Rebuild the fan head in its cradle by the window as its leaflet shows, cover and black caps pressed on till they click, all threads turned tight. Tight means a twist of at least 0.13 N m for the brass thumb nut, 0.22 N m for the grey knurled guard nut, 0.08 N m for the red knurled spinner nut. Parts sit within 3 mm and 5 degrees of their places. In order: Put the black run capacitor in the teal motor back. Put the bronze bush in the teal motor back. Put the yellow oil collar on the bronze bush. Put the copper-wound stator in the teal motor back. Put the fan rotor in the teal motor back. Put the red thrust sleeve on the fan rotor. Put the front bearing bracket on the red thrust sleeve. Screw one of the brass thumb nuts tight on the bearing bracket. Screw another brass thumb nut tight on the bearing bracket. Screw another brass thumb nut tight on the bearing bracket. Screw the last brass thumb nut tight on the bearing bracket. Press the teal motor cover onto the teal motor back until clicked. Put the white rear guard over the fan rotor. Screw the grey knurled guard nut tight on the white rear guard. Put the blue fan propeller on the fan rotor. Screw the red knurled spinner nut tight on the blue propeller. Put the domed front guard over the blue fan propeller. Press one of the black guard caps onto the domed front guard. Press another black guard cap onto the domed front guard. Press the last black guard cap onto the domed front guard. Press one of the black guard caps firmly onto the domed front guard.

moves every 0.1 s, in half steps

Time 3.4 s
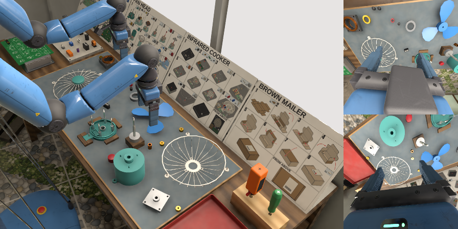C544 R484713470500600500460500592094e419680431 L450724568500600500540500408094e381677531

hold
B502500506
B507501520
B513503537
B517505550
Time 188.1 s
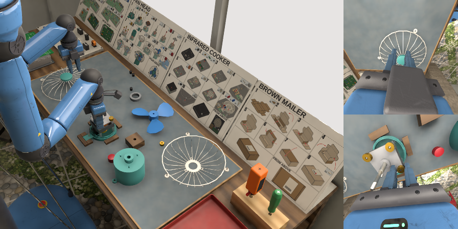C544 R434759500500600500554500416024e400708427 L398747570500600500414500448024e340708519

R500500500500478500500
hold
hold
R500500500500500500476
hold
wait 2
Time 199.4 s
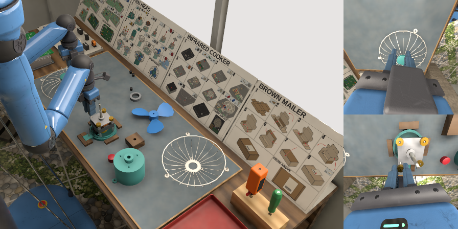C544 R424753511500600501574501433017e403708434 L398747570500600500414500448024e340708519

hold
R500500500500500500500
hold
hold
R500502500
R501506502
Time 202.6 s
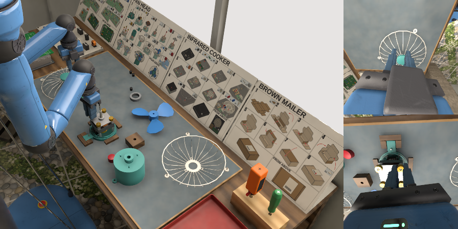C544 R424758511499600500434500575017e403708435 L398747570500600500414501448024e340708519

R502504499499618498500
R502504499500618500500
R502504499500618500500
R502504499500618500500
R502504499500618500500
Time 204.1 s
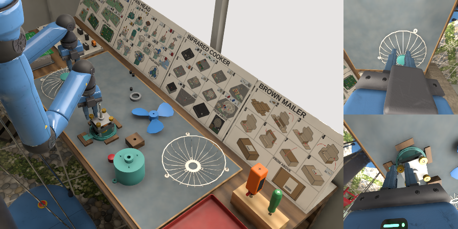C544 R425758511500600500584500554024e403708435 L398747570500600500414501448024e340708519

R500498500500384500500
R500500500500384500500
R500500500500384500500
R500500500500384500500
R500500500500384500500
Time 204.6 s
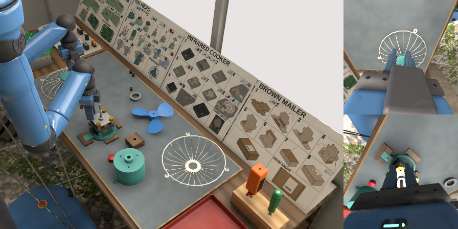C544 R425758511500600500489500599024e403708434 L398747570500600500414500448024e340708519

R500500500498384501500
R499500498498384501500
R500500500500384500500
R500500500500384500500
R500498500500384500500
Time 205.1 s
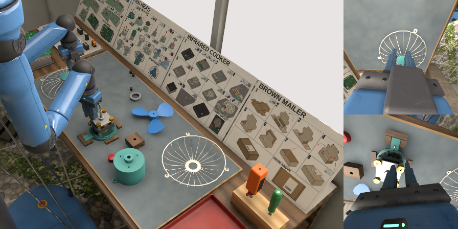C544 R425759511500600500406500534024e403708435 L398747570500600500414500448024e340708519

R500498500500384500500
R500500500500384500500
R500500500500384500500
R500500500500384500500
R500500500500384500500
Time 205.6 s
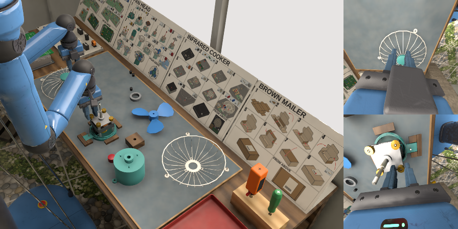C544 R425758511500600500428500431024e403708435 L398747570500600500414500448024e340708519

R499500498500384500500
R500500500500384500500
R500500500500384500500
R500498500500384500500
R500498500500384500500
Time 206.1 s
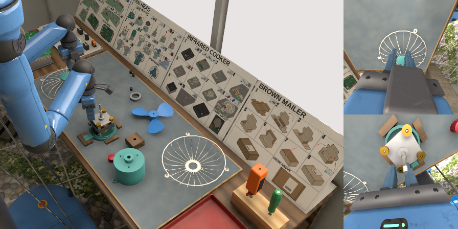C544 R425758511500600500530500405024e403708435 L398747570500600500414500448024e340708519

R500500500500392500476
R500500500500432500500
hold
hold
hold
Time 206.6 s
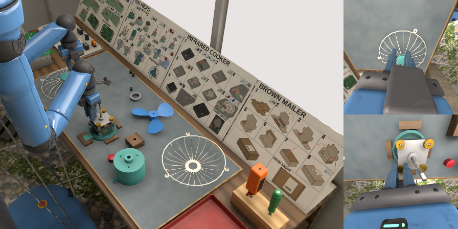C544 R425758511500600500574500432017e403708435 L398747570500600500414500448024e340708519

R500500500500500500500
R500500500500508500500
R500500500500550500500
R500500500500594500500
R500500500500612500500
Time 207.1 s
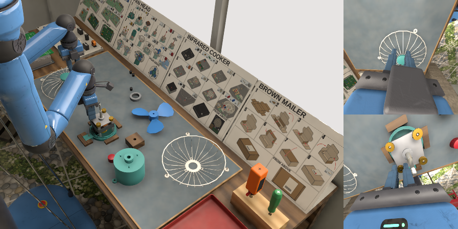C544 R425758511500600500534500406017e403708435 L398747570500600500414501448024e340708519

R500500500500614500500
R500500500500616500500
R500500500500616500500
R500500500500616500500
R500500500500616500500
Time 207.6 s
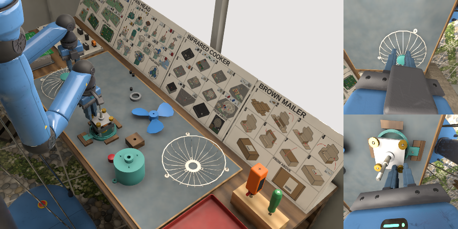C544 R425758511500600500431500427017e403708434 L398747570500600500414501448024e340708519

R500500500500616500500
R500500500499618498500
R500500500499618498500
R501500502500616500500
R501500502500616500500
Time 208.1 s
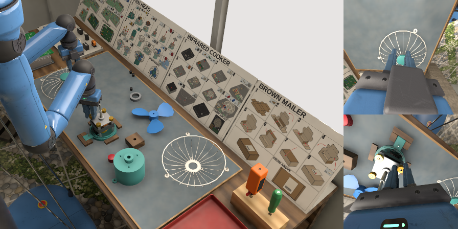C544 R424759511500600500405500530017e403708435 L398747570500600500414501448024e340708519

R501500502500616500500
R501500502500616500500
R501500502500616500500
R501500502500616500500
R501500502500616497500
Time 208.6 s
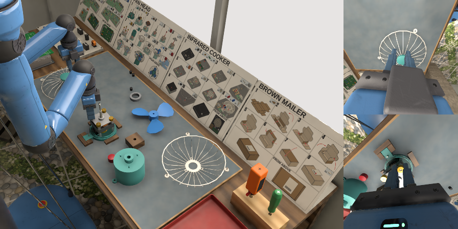C544 R424759511499600500485500599017e403708435 L398747570500600500414501448024e340708519

R503500500499616498500
R503500500500616500500
R502500499500616500500
R502500499499616498500
R502500499499616498500
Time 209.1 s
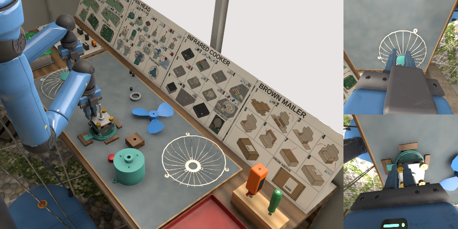C544 R424759511500600500582500558017e403708435 L398747570500600500414500448024e340708519

R502500499500610500510
R502500499500566500507
R502500499499522498500
hold
hold
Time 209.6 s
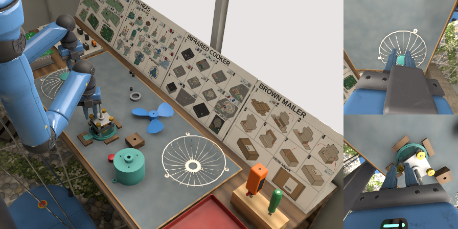C544 R425759511500600500598500520024e403708435 L398747570500600500414500449024e340708519

hold
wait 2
R500500500500450500500
R500500500500402500500
R500500500500386500500
R500500500500384500500
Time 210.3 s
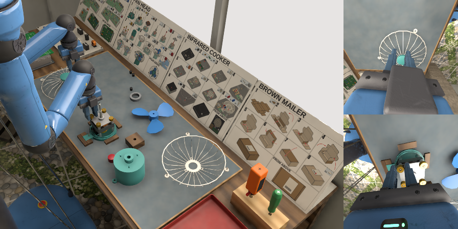C544 R425759511500600500570500571024e403708434 L398747570500600500414500448024e340708519

R499500498500384500500
R499500498498384501500
R500500500498384501500
R500498500500384500500
R500498500501384502500
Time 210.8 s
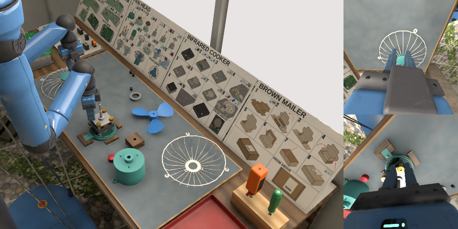C544 R425759511500600500467500594024e403708434 L398747570500600500414500448024e340708519

R500500500500384500500
R500500500500384500500
R500500500500384500500
R500500500500384500500
R500500500500384500500
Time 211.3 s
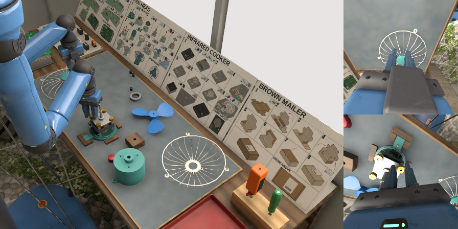C544 R425759511500600500401500512024e403708434 L398747570500600500414500448024e340708519

R500500500500384500500
R500498500500384500500
R500498500500384500500
R500500500500384500500
R500500500500384500500
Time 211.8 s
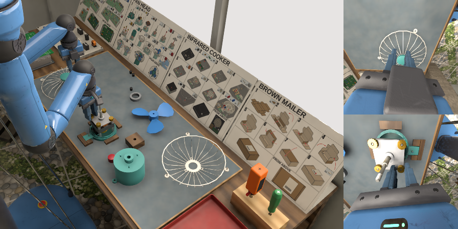C544 R425759511500600500445500416024e403708435 L398747570500600500414500448024e340708519

R500500500500384500500
R500500500500384500500
R500500500500384500500
R500498500502384499500
R499498498502392499476
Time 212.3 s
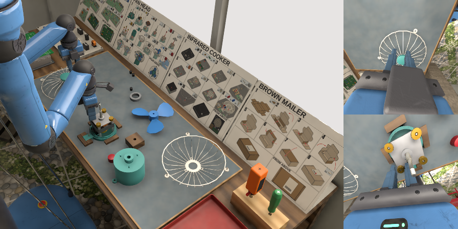C544 R425759511500600500551500414024e403708435 L398747570500600500414500448024e340708519

R499500498500434500500
R500500500500478500500
R500500500500496500500
hold
hold
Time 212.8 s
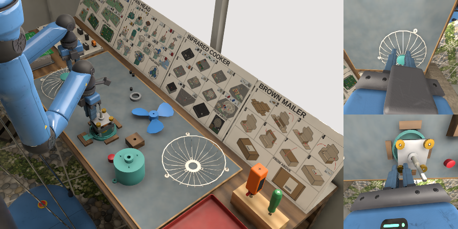C544 R425759511500600500574500433016e403708434 L398747570500600500414501448024e340708519

R500500500500508500500
R500500500500550500500
R500500500500594500500
R500500500500612500500
R500500500500616500500
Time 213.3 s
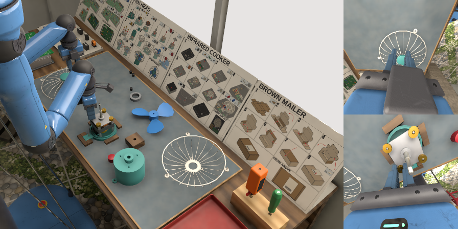C544 R425759511500600500524500403016e403708434 L398747570500600500414501448024e340708519

R500500500500616500500
R500500500500616500500
R500500500500616500500
R500500500500616500500
R500500500500616500500
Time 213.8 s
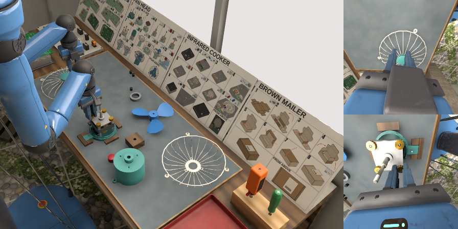C544 R425759511500600500423500436016e403708434 L398747570500600500414501448024e340708519

R500500500500616500500
R500500500500616500500
R500500500500616500500
R500500500500616500500
R500500500500616500500
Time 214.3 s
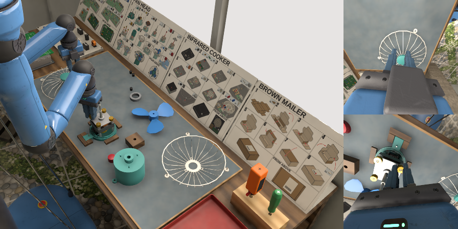C544 R424759511500600500409500540016e403708434 L398747570500600500414501448024e340708519

R500500500500616500500
R500500500500616500500
R500500500500616500500
R500500500500616500500
R500500500500616500500
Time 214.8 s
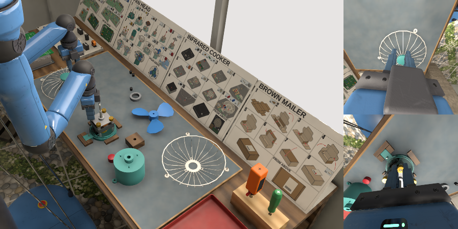C544 R424759511500600500496500600016e403708434 L398747570500600500414501448024e340708519

R500500500500616500500
R500500500500616500500
R500500500500616500500
R500500500500616500500
R500500500500608500510
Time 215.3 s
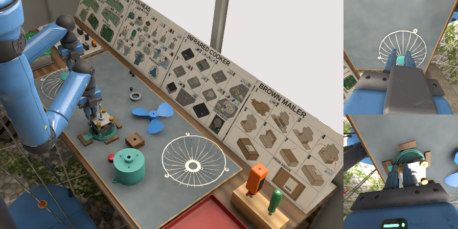C544 R424759511500600500588500548016e403708434 L398747570500600500414501448024e340708519

R500500500500568500508
hold
hold
R500500500500500500500
hold
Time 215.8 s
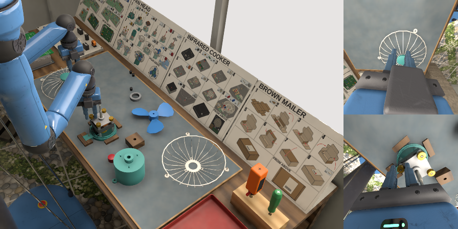C544 R424759511500600500598500520024e403708434 L398747570500600500414500448024e340708519

R500500500500492500500
R500500500500450500500
R500500500500406500500
R500498500500388500500
R500498500500384500500
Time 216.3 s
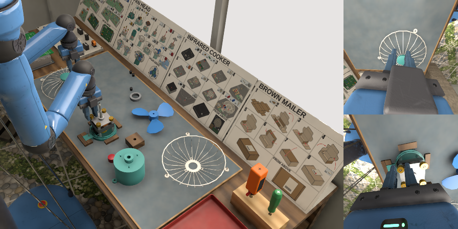C544 R425759511500600500570500571024e403708434 L398747570500600500414500448024e340708519

R500500500500384500500
R500500500500384500500
R500500500500384500500
R500500500500384500500
R499500498500384500500
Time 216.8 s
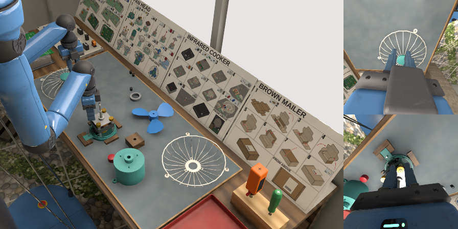C544 R425759511500600500467500594024e403708434 L398747570500600500414500448024e340708519

R499500498500384500500
R500500500500384500500
R500498500499384498500
R500498500499384498500
R500500500500384500500
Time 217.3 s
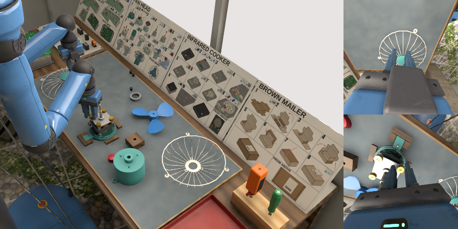C544 R424759511500600500401500512024e403708434 L398747570500600500414500448024e340708519

R500500500500384500500
R500500500500384500500
R500500500500384500500
R500500500500384500500
R500498500500384500500
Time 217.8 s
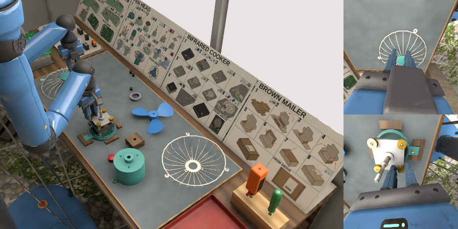C544 R425759511500600500445500416024e403708434 L398747570500600500414500448024e340708519

R500498500500384500500
R500500500500384500500
R500500500500384500500
R500500500500384500500
R500500500500392500500
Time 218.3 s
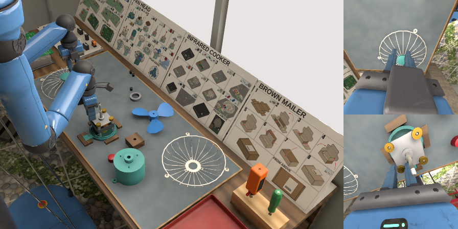C544 R425759511500600500551500414024e403708435 L398747570500600500414500448024e340708519

R500498500500434500500
R500498500500478500500
hold
hold
R499500498500500500476
hold
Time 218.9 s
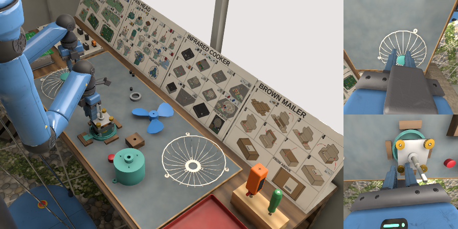C544 R424759511500600500574500433024e403708435 L398747570500600500414500448024e340708519

R500500500
hold
hold
hold
R500500500500528500500
